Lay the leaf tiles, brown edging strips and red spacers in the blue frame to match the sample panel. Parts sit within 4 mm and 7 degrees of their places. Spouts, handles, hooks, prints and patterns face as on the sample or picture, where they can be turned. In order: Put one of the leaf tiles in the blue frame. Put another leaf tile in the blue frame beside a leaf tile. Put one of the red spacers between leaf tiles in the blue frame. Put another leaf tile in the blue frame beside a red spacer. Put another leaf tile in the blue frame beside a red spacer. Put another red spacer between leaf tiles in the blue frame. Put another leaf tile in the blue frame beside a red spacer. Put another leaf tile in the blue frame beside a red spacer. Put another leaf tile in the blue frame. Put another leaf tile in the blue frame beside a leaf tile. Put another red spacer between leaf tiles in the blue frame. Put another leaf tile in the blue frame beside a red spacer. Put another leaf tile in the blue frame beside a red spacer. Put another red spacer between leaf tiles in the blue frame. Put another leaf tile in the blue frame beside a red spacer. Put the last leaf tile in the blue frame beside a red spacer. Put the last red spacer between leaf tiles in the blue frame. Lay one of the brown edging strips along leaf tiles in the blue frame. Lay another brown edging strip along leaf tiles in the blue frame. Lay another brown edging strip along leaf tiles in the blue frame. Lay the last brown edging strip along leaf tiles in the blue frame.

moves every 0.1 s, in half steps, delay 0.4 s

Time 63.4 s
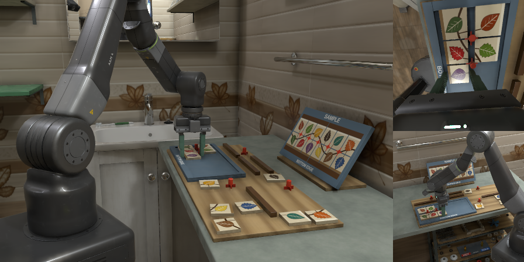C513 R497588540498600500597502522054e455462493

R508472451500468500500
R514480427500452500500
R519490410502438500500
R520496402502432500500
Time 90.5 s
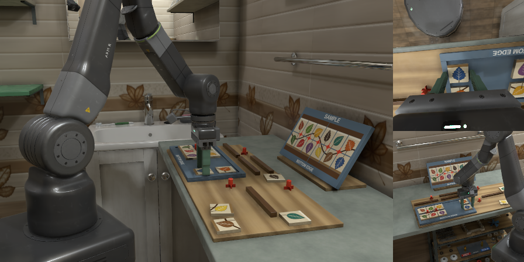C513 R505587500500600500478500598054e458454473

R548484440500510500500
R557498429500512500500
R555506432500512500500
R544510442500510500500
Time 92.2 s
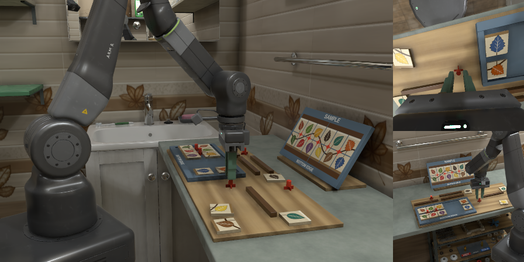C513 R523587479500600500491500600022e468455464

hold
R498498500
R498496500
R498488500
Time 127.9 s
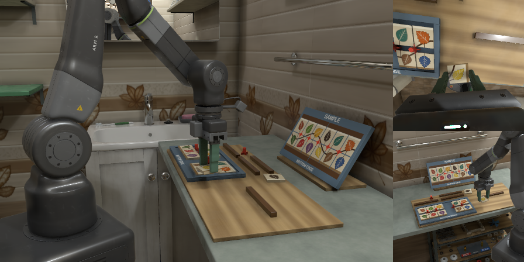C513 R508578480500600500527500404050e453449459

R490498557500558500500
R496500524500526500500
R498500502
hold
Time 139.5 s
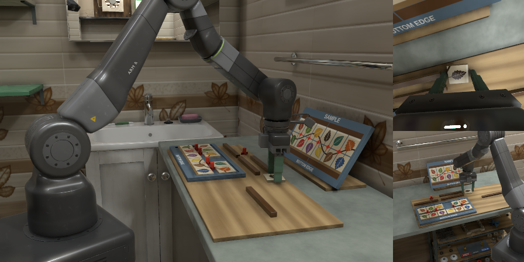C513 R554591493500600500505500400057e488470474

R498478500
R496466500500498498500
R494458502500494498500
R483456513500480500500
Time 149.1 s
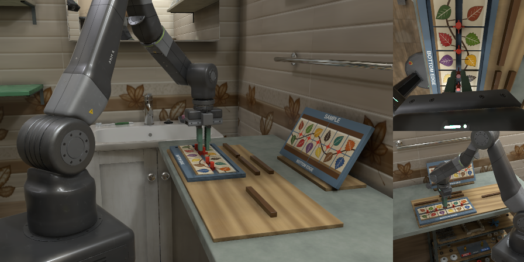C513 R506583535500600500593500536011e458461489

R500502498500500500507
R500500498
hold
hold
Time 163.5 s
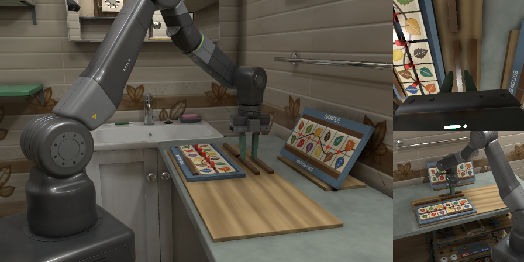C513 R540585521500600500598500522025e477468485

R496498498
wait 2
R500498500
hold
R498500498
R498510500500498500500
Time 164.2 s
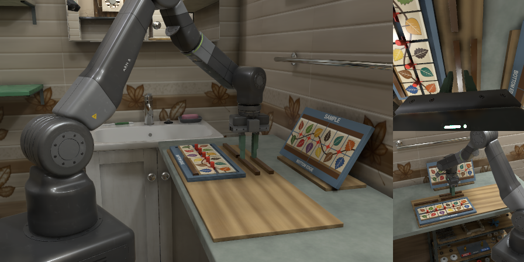C513 R540585520500600500598500522025e477467485

R500520500
R500522500
R498516498
R498508500
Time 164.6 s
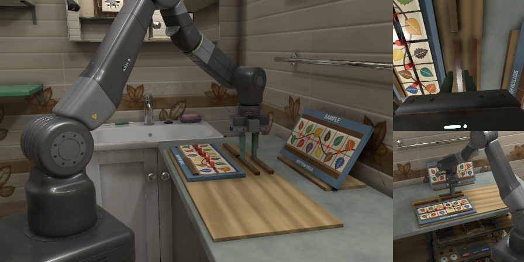C513 R540585521500600500598500522025e477468485

R500504500
hold
hold
R498498498500500500485
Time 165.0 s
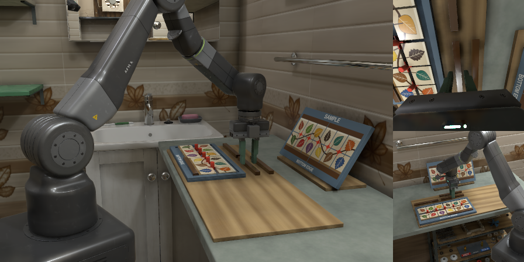C513 R540589521500600500597500522025e479470487

hold
hold
hold
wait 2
R498498498500500498496
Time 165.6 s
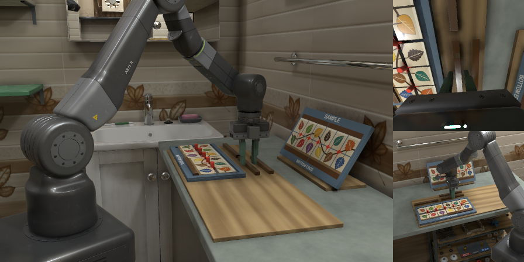C513 R540590521500600500597500522020e479470487

R498492498500500498505
R498482498
R496472498
R492466499
R476466498
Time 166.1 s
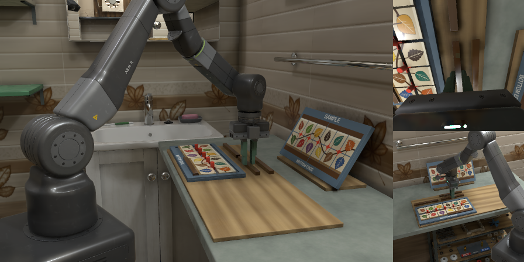C513 R540590521500600500597500522014e479469487

R460472495
R449484492
R449496492
R463502495
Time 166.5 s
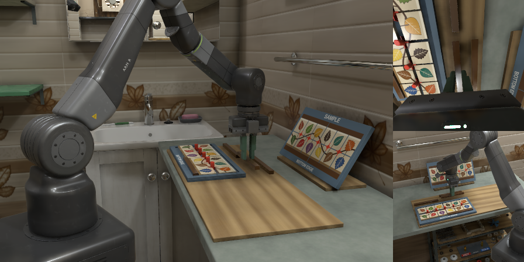C513 R539584521500600500597500522014e475466484

R480504498
R492502499500502502500
hold
hold
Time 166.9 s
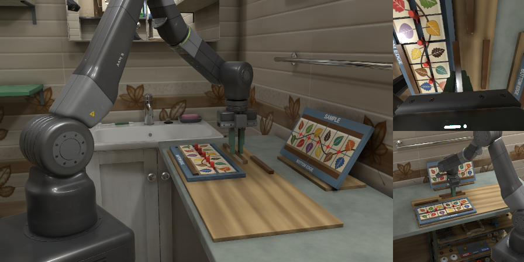C513 R528581519501600500597499522014e469462482

R498510498502498500500
R498520500
R498520500
R496514500
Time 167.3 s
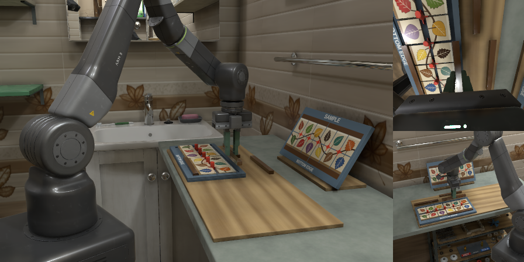C513 R527582519500600500598500522014e468462482

R494508498
R492502497
R490498497
R490498497
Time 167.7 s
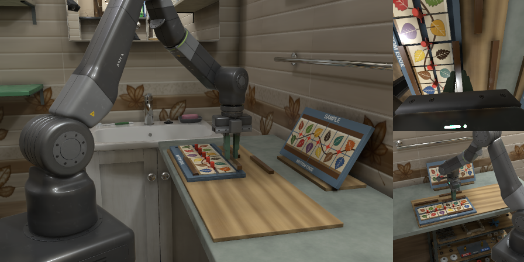C513 R527586520500600500597500522014e470463484

R492498499
hold
R496502498
R498506498
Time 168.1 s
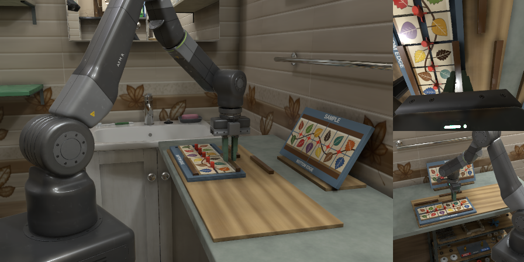C513 R525586519500600501597500522014e469463484

R500506498
R500504498500500500510
R500500498500500500507
hold
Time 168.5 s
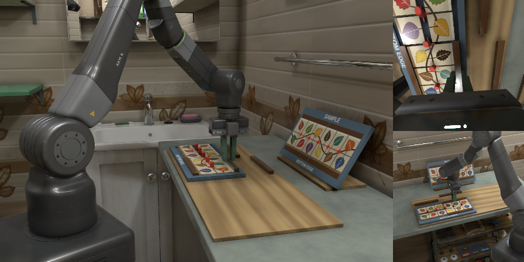C513 R525587519500600501597500522014e469463484

hold
hold
hold
hold
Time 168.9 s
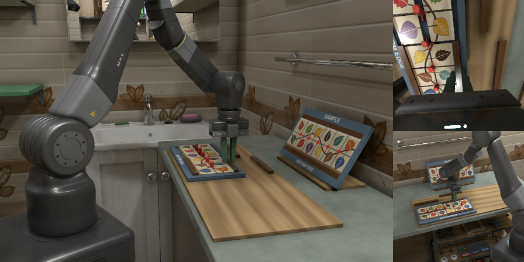C513 R525588519500600500597500522023e470463484

hold
R498492498
R500484498
R502476500
R508470499
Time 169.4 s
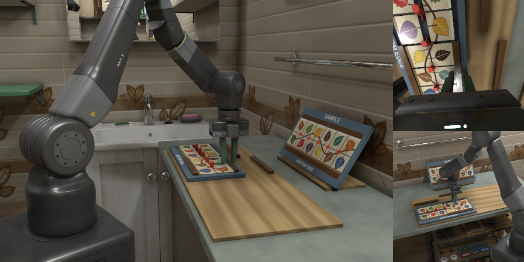C513 R525588519500600500597500522021e470463484

R524470502
R547474506500500500504
R569488509
R583502510
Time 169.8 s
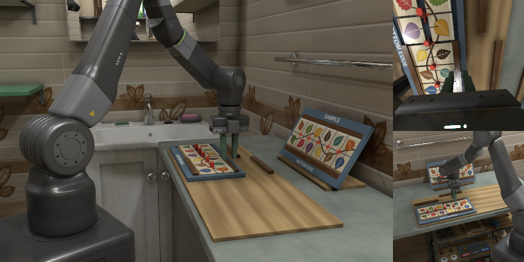C513 R526583519500600500597500522021e468461482

R579514510
R565518509500502498500
R542516505
R520512502
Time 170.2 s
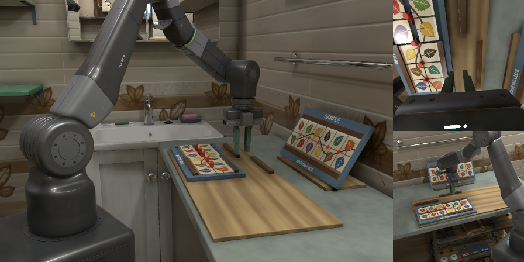C513 R540580521499600500597501522021e476466484

R506506500
hold
hold
R498498500
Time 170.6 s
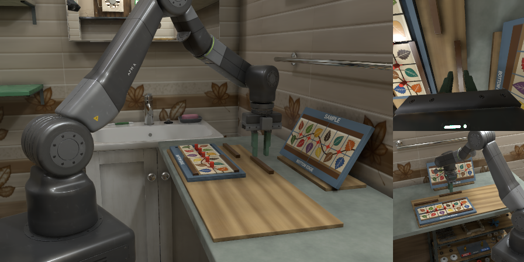C513 R550584523500600500598500522025e483472487

R498500500
R498510500
R498522500
R498522500
R498516498
R498508498
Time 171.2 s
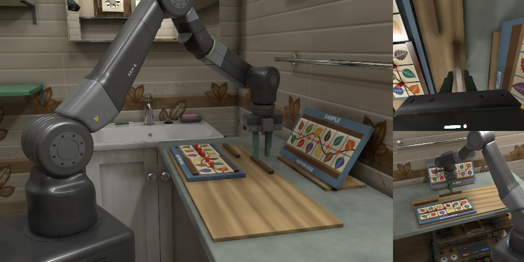C513 R550585523500600500598500522025e483473487

R500504498500500500485
hold
hold
hold
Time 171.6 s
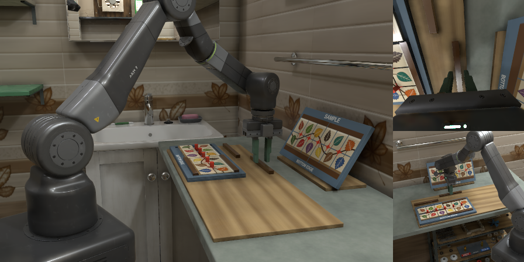C513 R550589523500600500598500522025e485475488

hold
hold
R498496500500500500496
R498488500500500500505
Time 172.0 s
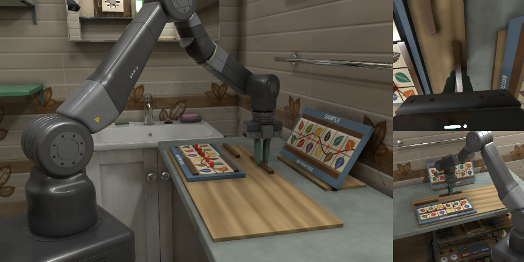C513 R550590523500600500598500522014e485475489

R498478500
R496466500
R490456507
R476456524
R457462543
R437472567
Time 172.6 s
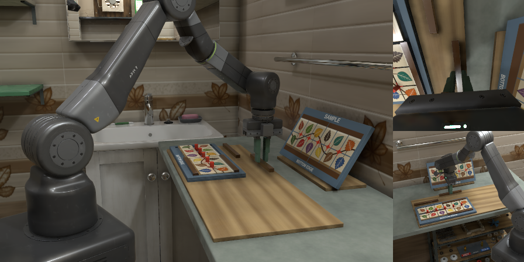C513 R550587523500600500598500522014e483473487

R420486584
R413500593
R413508593
R424512580
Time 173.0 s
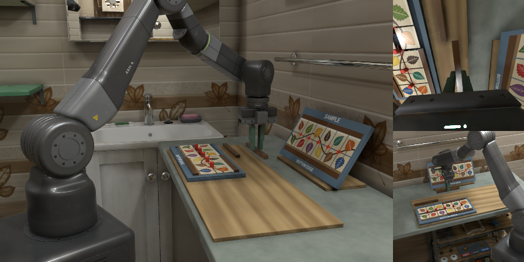C513 R544578530500600500598500522014e476469489

R441514561
R463514537
R481510517
R494504504
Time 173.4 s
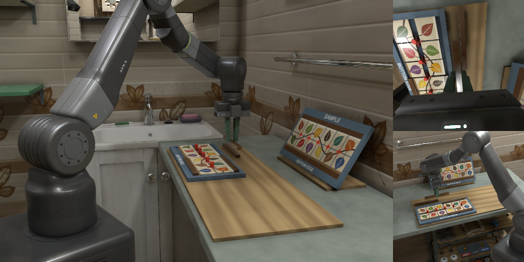C513 R525579551500600499598500522014e467470498

hold
hold
hold
hold
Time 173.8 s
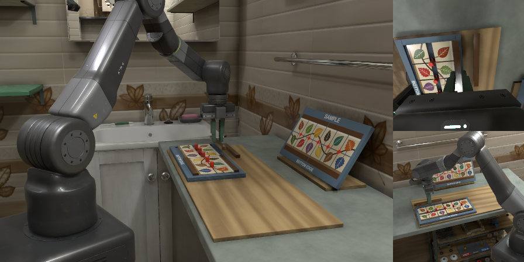C513 R518582558500600500598500522014e465472502

hold
R502498496
hold
R500498498
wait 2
R500510498
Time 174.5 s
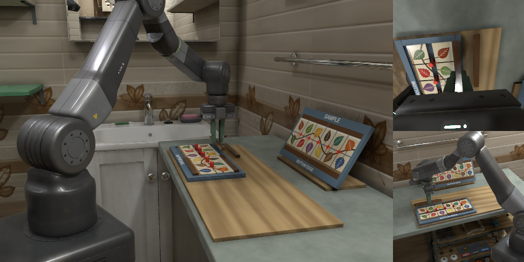C513 R518582558500600500598500522014e465472502

R500520498
R498520498
R498514498
R494506496
R492502495
R490498495
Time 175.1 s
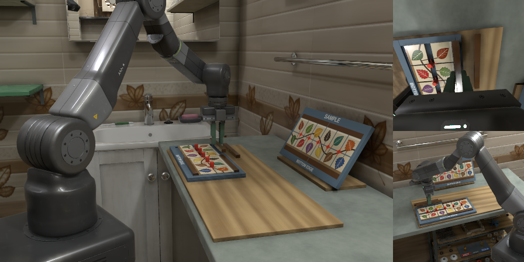C513 R518585558500600500598500522014e466473503

R491498493
R493498492
hold
R498502496
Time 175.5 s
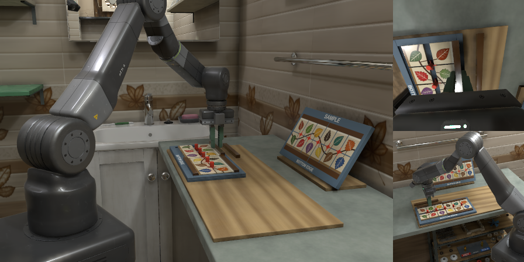C513 R517587558500600500598500522014e465473503

R500504498
R500504498
R500504498500500500510
R500502498502500500507
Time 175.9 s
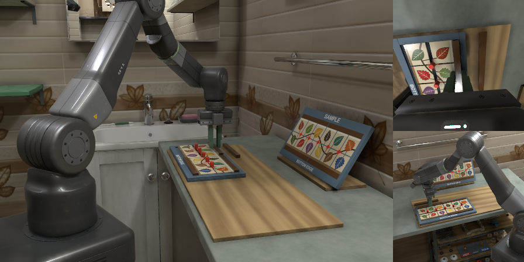C513 R516587557500600500598500522014e465473503

hold
R500498500500500500500
hold
R500498498
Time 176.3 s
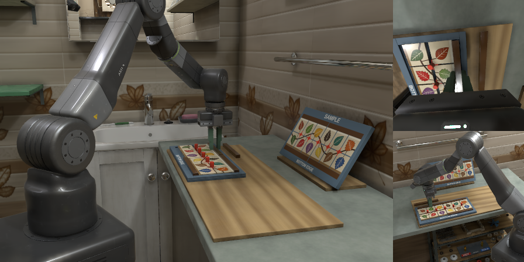C513 R516588557500600500598500522014e465473503

hold
hold
hold
R500492498
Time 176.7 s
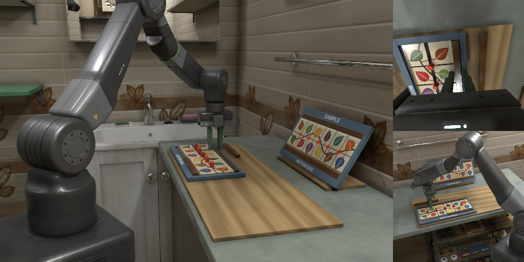C513 R516588557500600500598500522021e465473503

R500484498
R502476500
R508470501
R525472510
R541482517500500500504
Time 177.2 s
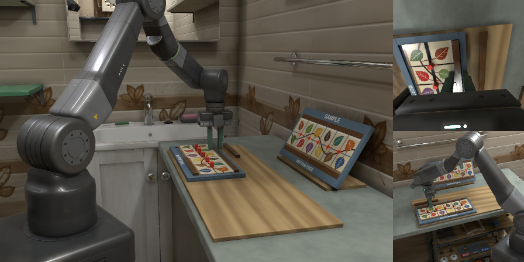C513 R516587557500600500598500522021e465473502

R554500522
R554514520
R537516513
R521512506
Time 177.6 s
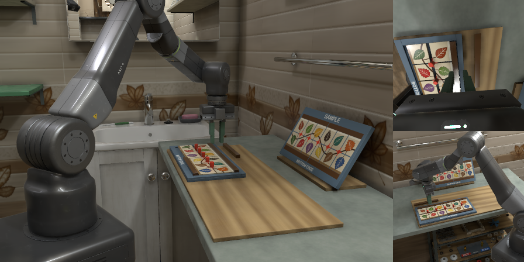C513 R520581559500600500598500522021e467474503

hold
hold
hold
R500512500
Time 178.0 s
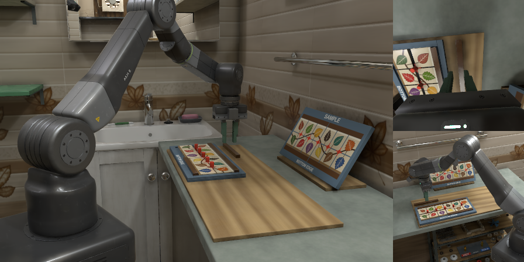C513 R530584563500600500598500522025e473480506

R500522500
R500522498
R500514498
R500508498
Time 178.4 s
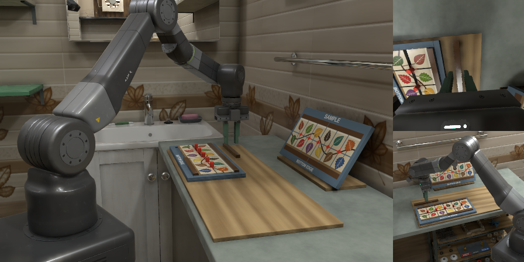C513 R531585563500600500598500522025e473481507

R498504498500500500485
R498502498
hold
hold
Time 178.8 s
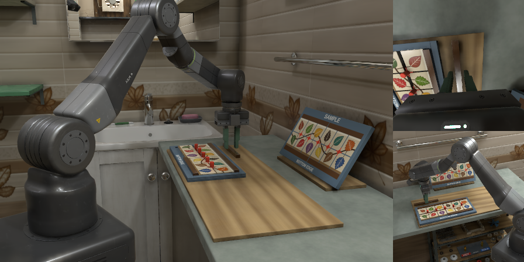C513 R531589563500600500598500522025e474482508

hold
hold
R500496498500500500496
R500488498500500500505
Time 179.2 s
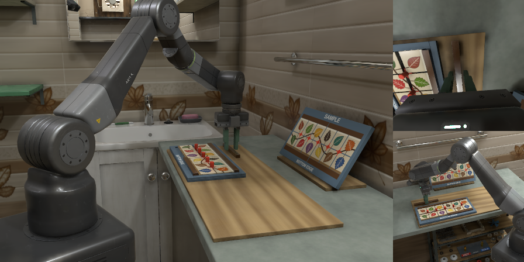C513 R531590563500600500598500522014e474483508

R500478498
R496464496
R488456495
R467454489
R442460482
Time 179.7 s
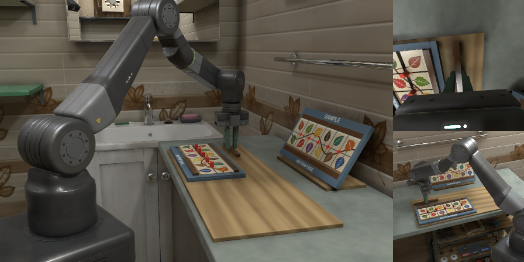C513 R531588563500600500598500522014e473482508

R412472475
R389488468
R379500463
R379506463
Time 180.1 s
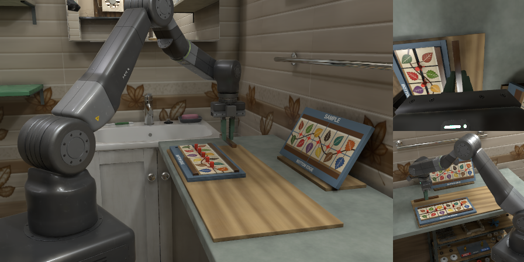C513 R524579561500600500598500522014e467474503

R395512470
R418516476
R449516484
R475510490
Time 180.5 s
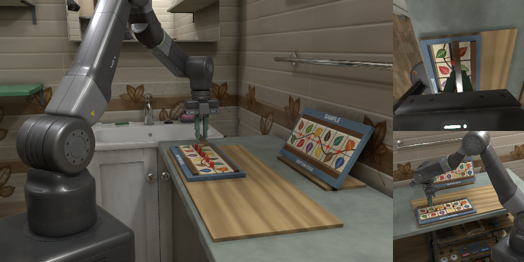C513 R498578554500600500598500522014e453463496

R492504495
hold
hold
R500510498
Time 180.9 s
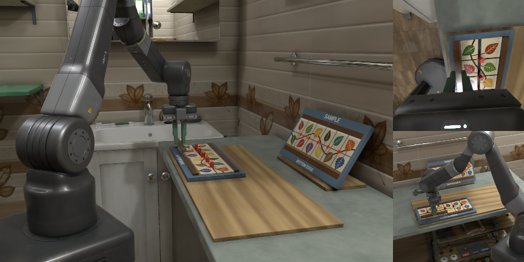C513 R486582551500600500598500522014e447461494

R500520500
R500520500
R500514498
R504506498
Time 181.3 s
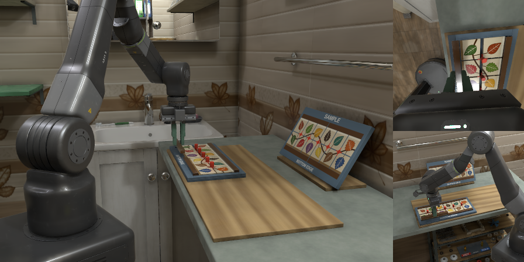C513 R485583551500600500598500522014e448461494

R508500499
R510498497
R508498495
R506498496
